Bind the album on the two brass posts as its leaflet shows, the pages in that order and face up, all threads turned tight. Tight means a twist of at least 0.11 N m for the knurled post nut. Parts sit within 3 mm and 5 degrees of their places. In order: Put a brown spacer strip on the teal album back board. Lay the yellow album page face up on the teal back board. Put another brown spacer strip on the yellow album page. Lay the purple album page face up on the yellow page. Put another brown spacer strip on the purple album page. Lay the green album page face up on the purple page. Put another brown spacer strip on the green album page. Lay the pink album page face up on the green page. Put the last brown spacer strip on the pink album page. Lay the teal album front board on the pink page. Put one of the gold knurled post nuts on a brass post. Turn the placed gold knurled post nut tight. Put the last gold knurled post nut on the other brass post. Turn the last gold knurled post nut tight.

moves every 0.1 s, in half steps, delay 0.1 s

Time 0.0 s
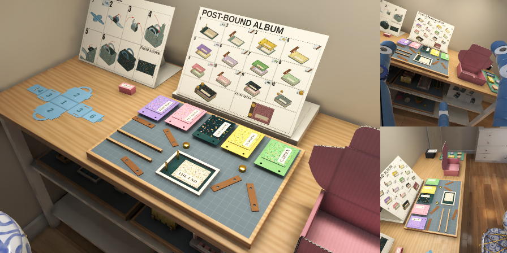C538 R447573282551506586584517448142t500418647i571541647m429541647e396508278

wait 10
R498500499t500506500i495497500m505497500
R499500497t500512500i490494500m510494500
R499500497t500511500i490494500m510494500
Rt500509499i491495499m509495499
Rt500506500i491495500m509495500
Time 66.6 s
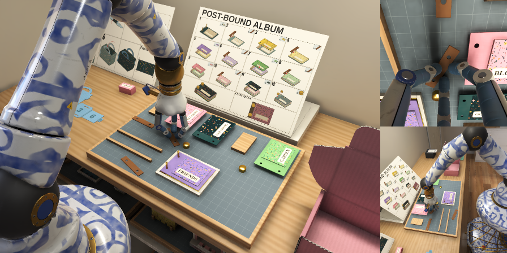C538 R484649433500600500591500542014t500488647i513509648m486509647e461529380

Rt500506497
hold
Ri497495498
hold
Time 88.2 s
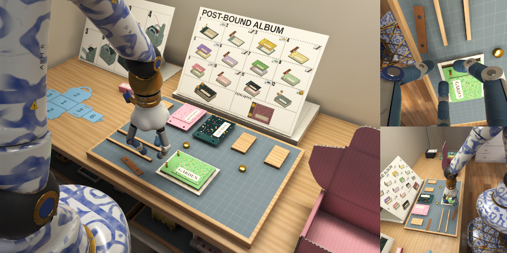C538 R472636401500600500596500528033t500476646i521512646m478513646e448510355

R447520514500448500500t500502500i497498500m503498500
R459530512499456502500t500498502i502501502m498501502
R473532508501472503500t500501500i498499499m502499500
R486526504502488501500t500499501i502501501m498501501
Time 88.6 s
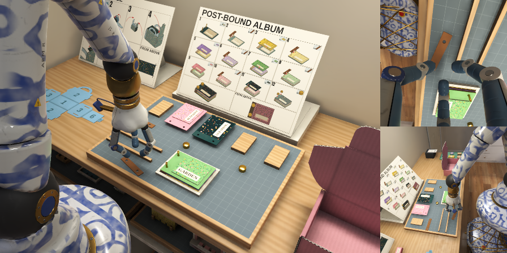C538 R460640404500600500578500563029t500477646i519511646m481511646e447511358

R496514500
R498504499500500500500
hold
R500500500
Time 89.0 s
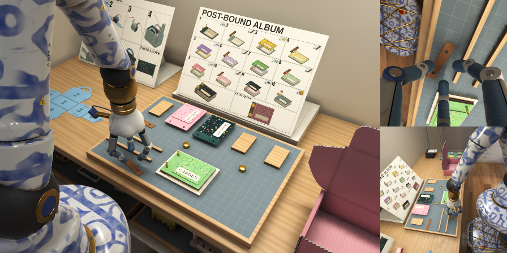C538 R458643404500600500574500567032t500476647i521512647m479512647e447512361

hold
R502504501
R504508500
R504512500
R502512501
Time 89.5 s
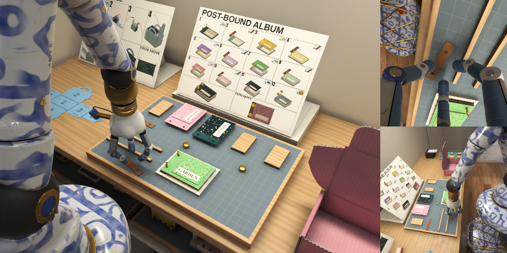C538 R459645404500600500574500567032t500476647i521512647m479512647e448513362

R500510500
R500510500
R500512500
R500512500
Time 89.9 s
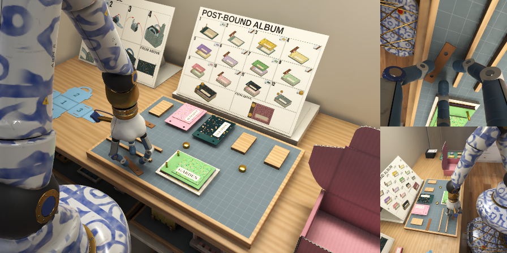C538 R459648404500600500574500567032t500476647i521512647m479512647e449514365

R498510499
R498510499
R500510500
R502510501
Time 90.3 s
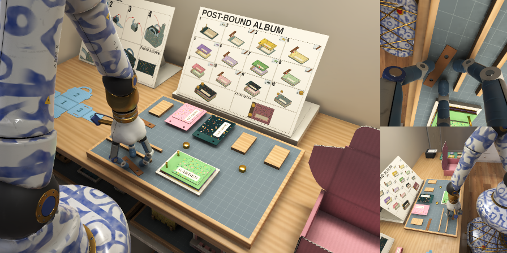C538 R458650404500600500574500567032t500476647i521512647m479512647e449515366

R500500500
hold
hold
hold
hold
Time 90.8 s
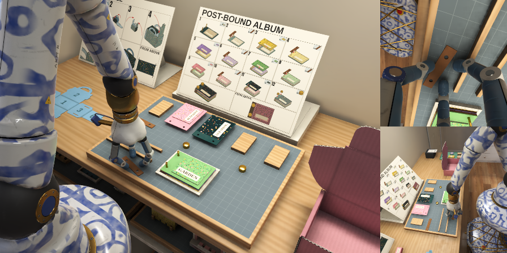C538 R458650404500600500574500567032t500476647i521512647m479512647e449515367

hold
Rt500502500i498499500m502499500
Rt500506500i495497500m505498500
R503500499m505497500
R503500499t500506500i495497500m505497500
R500498500t500506500i495497500m505497500
Rt500506500i495497500m505497500
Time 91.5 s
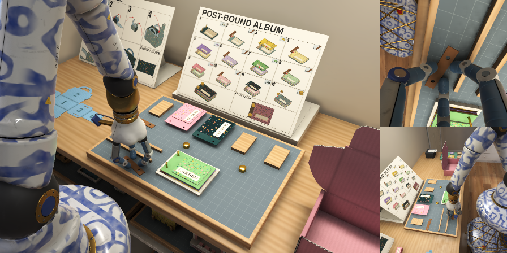C538 R459650404500600500574500567021t500481647i516509647m484509647e449515367

R500500500t500501499i499499499m505497499
Rm506496499
R500500500
Rt500502499i498498499m502498498
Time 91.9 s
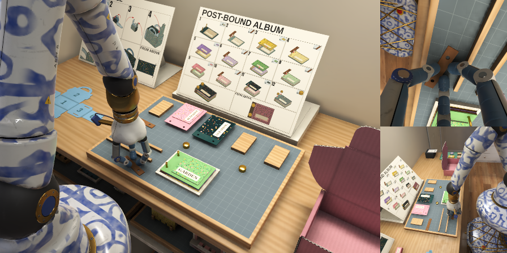C538 R459650404500600500574500567014t500485646i513508647m489508647e449515366

Rt500506498i493496497m505496496
Rt500507498i492496497
Rm504496497
hold
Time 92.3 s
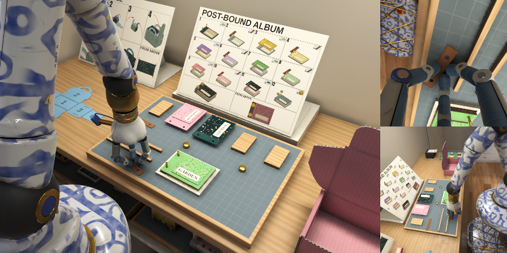C538 R459649404500600500574500567008t500485647i509507645m492507645e449515366

hold
R500498500
R500492500
R500484500
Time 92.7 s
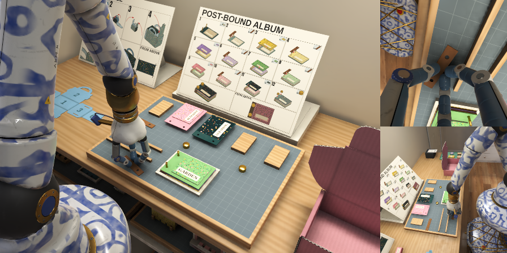C538 R459649404500600500574500567007t500485647i507507645m493506645e449515366

R500470500500510500500
R503460499500524500500
R510456499500538500500
R520456497499548502500
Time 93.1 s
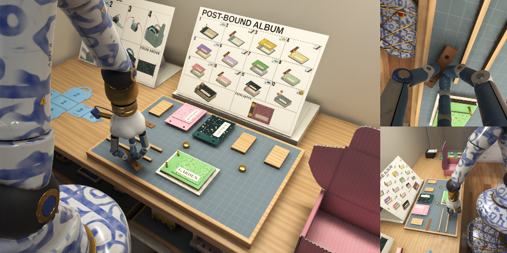C538 R459644404500600500580500561007t500485647i507507645m493506645e447512362

R534468496499556502500
R549482495500560500500
R556496495500558500500
R557502493500558500500
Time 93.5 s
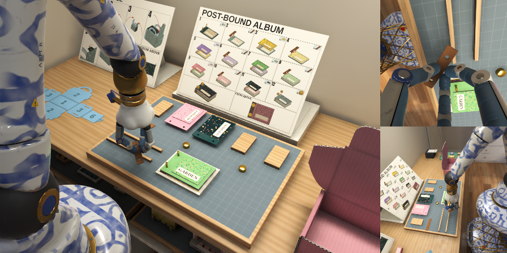C538 R466637404500600500597500525007t500485647i507507644m493506645e446510357

R557504493500558500500
R557504493500558500500
R554504494498556499500
R551504494498552499500
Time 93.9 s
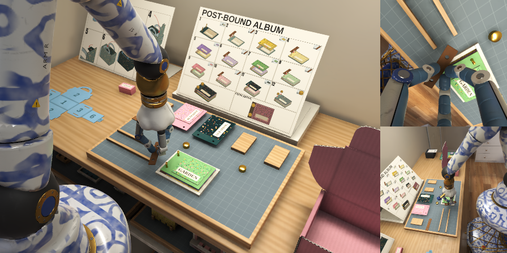C538 R478637402499600500598501482007t500485647i507507644m493506645e450512359

R544504495501546498500
R538502494501538498500
R530500496501522498500
R520502497500512500500
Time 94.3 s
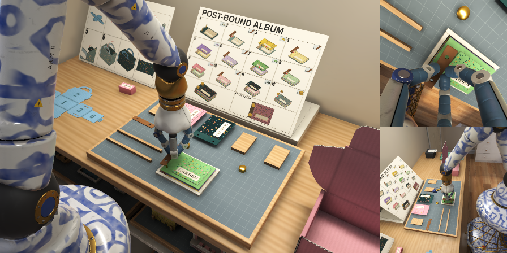C538 R487638401499600500586501449007t500485647i507507644m493506645e452514362

R510502499
hold
hold
hold
R499500502
